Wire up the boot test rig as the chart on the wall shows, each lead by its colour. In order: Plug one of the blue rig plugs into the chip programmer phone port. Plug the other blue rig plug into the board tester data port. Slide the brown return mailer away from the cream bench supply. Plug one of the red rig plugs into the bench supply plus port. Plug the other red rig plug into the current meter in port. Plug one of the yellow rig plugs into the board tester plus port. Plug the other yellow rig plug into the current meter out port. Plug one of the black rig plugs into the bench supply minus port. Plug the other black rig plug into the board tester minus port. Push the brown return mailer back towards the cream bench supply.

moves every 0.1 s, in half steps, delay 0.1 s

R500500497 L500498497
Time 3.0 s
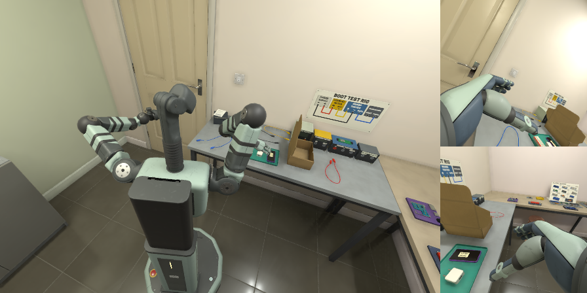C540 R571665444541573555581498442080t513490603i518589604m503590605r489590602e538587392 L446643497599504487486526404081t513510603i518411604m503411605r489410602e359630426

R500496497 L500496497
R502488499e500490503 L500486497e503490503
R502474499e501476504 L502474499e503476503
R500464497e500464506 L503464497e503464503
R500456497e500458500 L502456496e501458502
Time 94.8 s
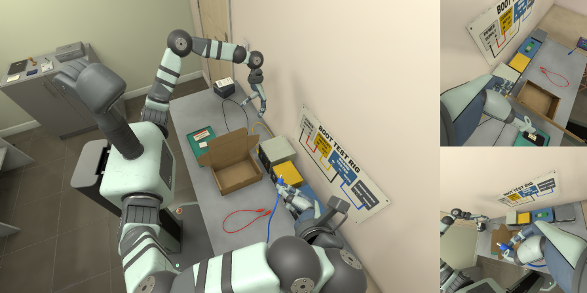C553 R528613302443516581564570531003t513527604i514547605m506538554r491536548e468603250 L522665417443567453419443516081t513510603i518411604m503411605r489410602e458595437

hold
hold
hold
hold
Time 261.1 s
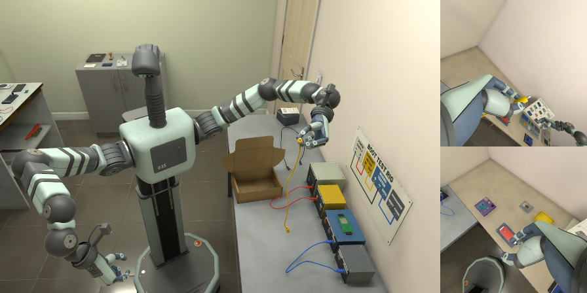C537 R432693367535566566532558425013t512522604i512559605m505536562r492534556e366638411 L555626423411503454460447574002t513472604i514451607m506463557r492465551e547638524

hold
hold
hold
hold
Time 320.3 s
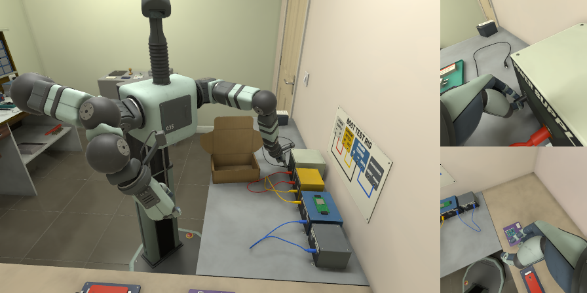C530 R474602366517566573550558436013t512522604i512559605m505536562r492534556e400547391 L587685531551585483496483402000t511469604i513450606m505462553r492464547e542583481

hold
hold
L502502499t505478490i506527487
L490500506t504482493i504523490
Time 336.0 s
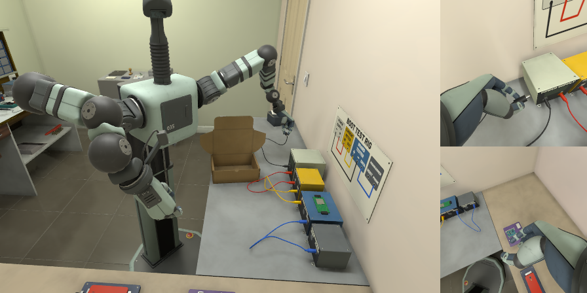C530 R475602366517566573550558436013t512522604i512559605m505536562r492534556e400547391 L586649549487583446405473482002t513471604i514450605m506462553r491464547e549550538

L480490407495468515500m500501502
L474498405495468515500t501496499i501505499
L469510402494470513500
L468518399494472511500
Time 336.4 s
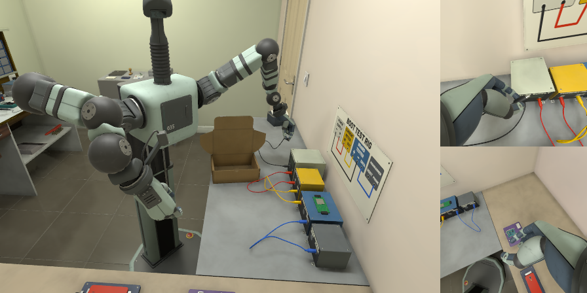C530 R475602366517566573550558436013t512522604i512559605m505536562r492534556e400547391 L582647529491580441416462462002t513471604i513450605m506463555r491464548e545544519

L468522399493472509500e476506398
L466524400493470509500e466512391
L464524400495470509500e453516385
L465524402495470509500e440520384
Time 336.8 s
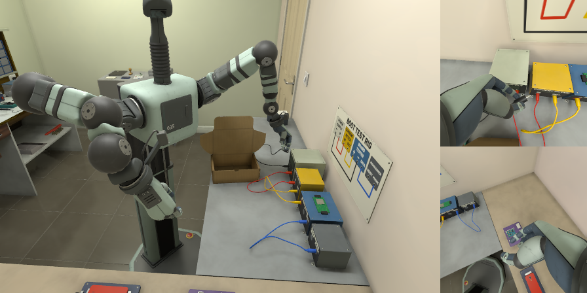C530 R475602366517566573550558436013t512522604i512559605m505536562r492534556e400547391 L575652507498577436428455447002t513471604i514450605m506463555r491464548e538545497

L468528405496468506500
L471532408499466503500e420528399
L476534415502466499500e426520424
L480536418505464496500e440516447
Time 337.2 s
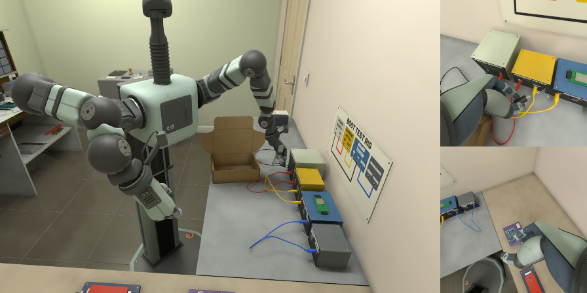C530 R475603365517566573550558436013t512522604i512559605m505536562r492534556e400547391 L570658487510577436443452433002t513471604i514450605m506463555r491464548e523550477

L483538421507462495500e456518462
L484538422507460495500t500495499i500505498r500501501e474522472
L484538422507460495500e488532477
L485540420509462494500e499542477
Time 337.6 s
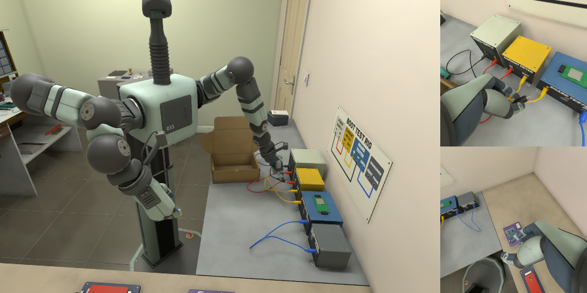C530 R475602365517566573550558436013t512522604i512559605m505536562r492534556e400547391 L566666471529579445461457418002t513471604i513450605m506463555r491465549e516555470

L488546423509462494500t501495499e513558478
L492552432509464494500e522572480
L500556446507468497500e529580486
L507554458506474500500e529584491
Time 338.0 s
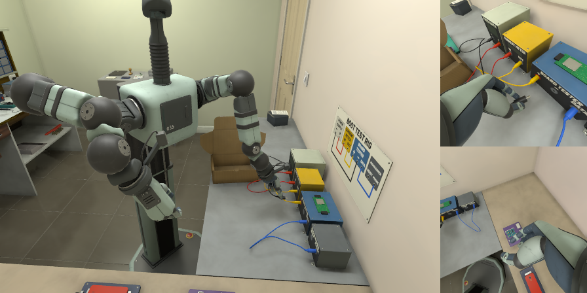C530 R475602365517566573550558436013t512522604i512559605m505536562r492534556e400547391 L565676455544580460483464408002t513471604i513450605m506463555r491465549e520568466

L514544471504480500500e524576495
L517530484504488500500e520556503
L517516495e517538504
L511506500e510518504
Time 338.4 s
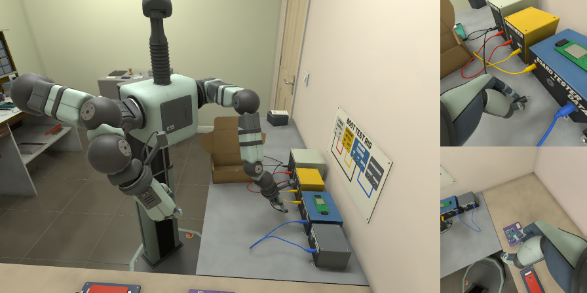C530 R475603365517566573550558436013t512522604i512559605m505536562r492534556e400547391 L568685450548582470496468406002t513471604i513450605m506463555r491465549e524580466

L507500501
hold
hold
hold
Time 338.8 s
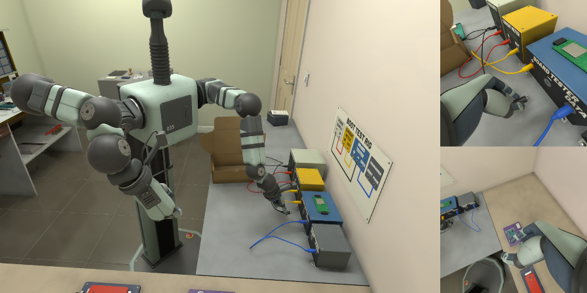C530 R475602365517566573550558436013t512522604i512559605m505536562r492534556e400547391 L569685449548582469495467406002t513471604i513450605m506463555r491465549e525581466

hold
hold
hold
L500500504
L502500506
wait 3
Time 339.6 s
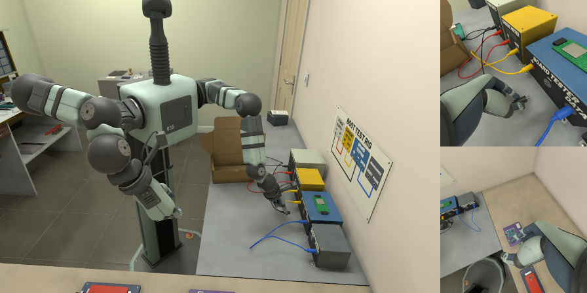C530 R475602365517566573550558436013t512522604i512559605m505536562r492534556e400547391 L569685450548582469495467406002t513471604i513450605m506463555r491465549e525581467

L506496504500494500500
L517494504501488502500e515510509
L528492504499486503500e522518513
L534494504499486503500
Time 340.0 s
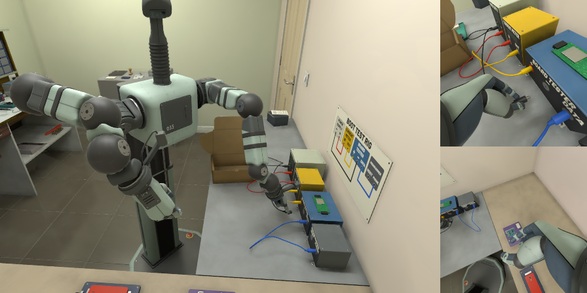C530 R475602365517566573550558436013t512522604i512559605m505536562r492534556e400547391 L573684450549583473502468405002t513471604i513450605m506463555r491465549e528582468

L529496503501490502500
L519496503
hold
L501498502
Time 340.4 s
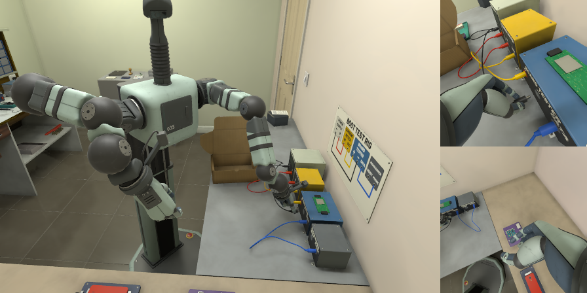C530 R475602365517566573550558436013t512522604i512559605m505536562r492534556e400547391 L577684450550583475506468405002t513471604i513450605m506463555r491465549e529584469

hold
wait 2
L502498504
L505498502
L512498502
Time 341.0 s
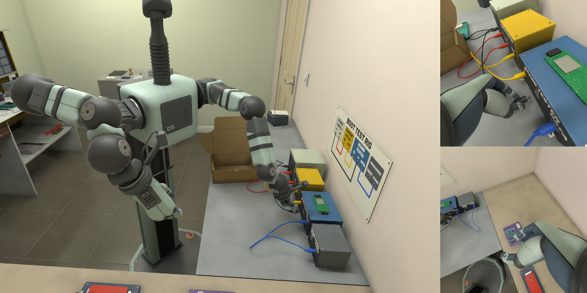C530 R475602365517566573550558436013t512522604i512559605m505536562r492534556e400547391 L577684450550583475506468405002t513471604i513450605m506463555r491465549e529584469

L512498502498502501500
L512498502
L512498502
L510500503
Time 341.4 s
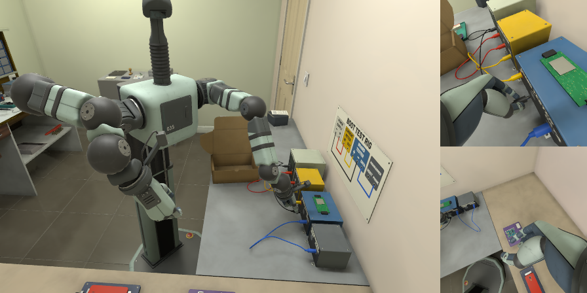C530 R475602365517566573550558436013t512522604i512559605m505536562r492534556e400547391 L580684450549583474505467406002t513471604i513450605m506463555r491465549e530585469

L510500503
L509500501
L508498499t503495499
L506498500t503494498i501506498
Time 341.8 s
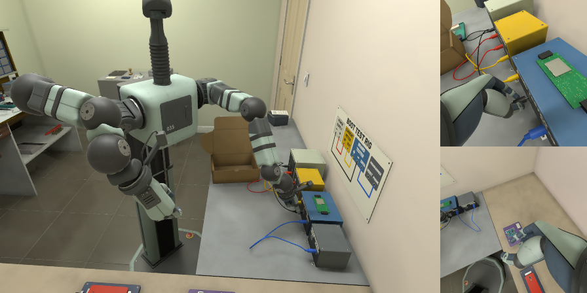C530 R475602365517566573550558436013t512522604i512559605m505536562r492534556e400547391 L581684449549583474505467406002t512471604i513450605m506463555r491465549e530586469

Lt503493498i501507498r500499499
Lt502492497i501509497m500499499
Lt503491497i502510497r500499498
L505498502t503484494i503517493r500500499
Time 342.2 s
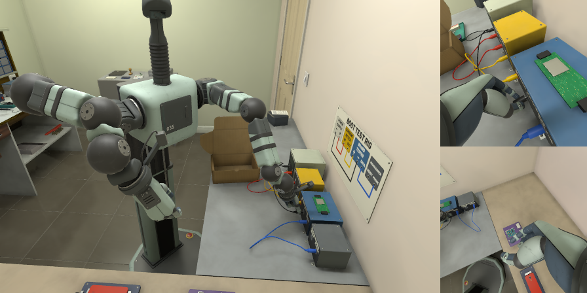C530 R475602365517566573550558436013t512522604i512559605m505536562r492534556e400547391 L582684449549583474505467406001t513470604i513450605m506462554r491464548e530586469

L509498501t504476489i505525488
L514498498i505525487
L516498498t505476489m500500499
L518498497
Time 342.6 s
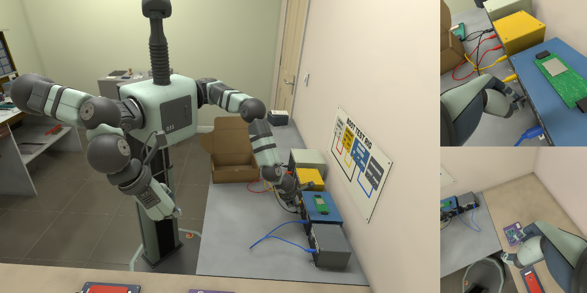C530 R475602366517566573550558436013t512522604i512559605m505536562r492534556e400547391 L582684449549584474506468406000t512469603i513451605m506462554r491464548e530587469

L521498494r500499499
L523498493
hold
L519500494t505478489
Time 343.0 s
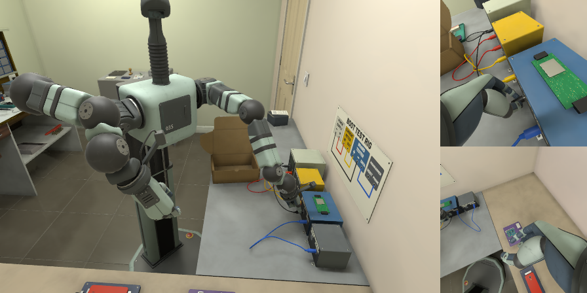C530 R474602366517566573550558436013t512522604i512559605m505536562r492534556e401547391 L583684449548584475506468405000t510467603i513449605m506462553r491463547e530589469

hold
hold
L517500495t508477489i506528486
L521500494i506529485
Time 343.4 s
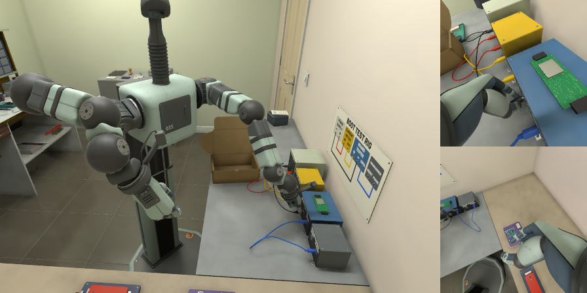C530 R474602366517566573550558436013t512522604i512559605m505536562r492534556e401547391 L584684449548584475506468405000t508466602i513448605m506462553r491463547e530589469

L527500491t508477488
L529500491
L530502490
L527502487
